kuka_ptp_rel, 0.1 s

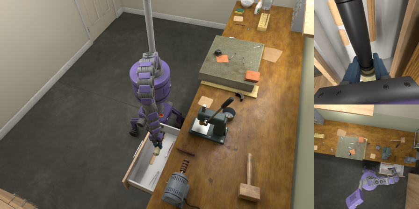R joints 60 20 6 26 -34 -2 48, 303 -509 710, 25 -27 -93, 97 11 22, 32. Torso joints 35. Base. Camera 711 -1135 2198, -31 52 -79, 90 43 -7

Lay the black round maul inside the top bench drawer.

PTP_REL {A1 4.35, A2 1.34, A3 -6.23, A4 -0.69, A5 8.07, A6 -0.68, A7 -0.31}
GRIP(0.9)
